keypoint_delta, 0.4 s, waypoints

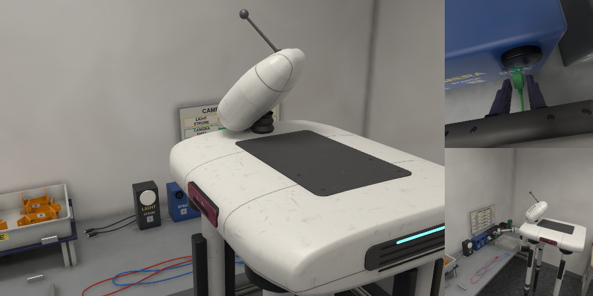R -43 782 1559, -21 84 50, 92 -1 40, 26. Base. Camera 838, -1 32 95, 100 3 0

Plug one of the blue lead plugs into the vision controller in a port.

R500453459522502514527501498
